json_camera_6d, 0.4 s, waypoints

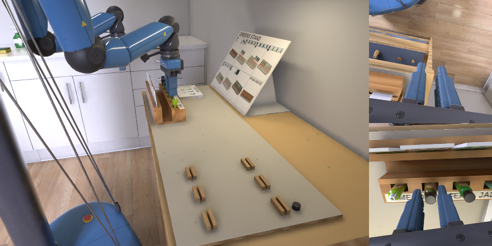R -48 -119 927, 3 90 43, -36 -39 85, 25. L -291 -262 1159, 4 91 42, -22 -40 89, 19. Base. Camera 387, -3 -90 -43
{"right": {"position": [-0.048, -0.119, 0.927], "rotation": [-0.932, 0.185, -0.312, -0.361, -0.391, 0.847], "gripper": 0.025}, "left": {"position": [-0.291, -0.262, 1.159], "rotation": [-0.974, 0.128, -0.185, -0.222, -0.402, 0.888], "gripper": 0.019}, "base": [0.000, 0.000, 0.000]}

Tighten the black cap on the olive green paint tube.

{"right": {"position": [-0.046, -0.119, 0.925], "rotation": [-0.268, 0.425, -0.865, -0.963, -0.088, 0.255], "gripper": 0.025}, "left": {"position": [-0.291, -0.262, 1.159], "rotation": [-0.974, 0.128, -0.186, -0.222, -0.401, 0.889], "gripper": 0.019}, "base": [0.000, 0.000, 0.000]}
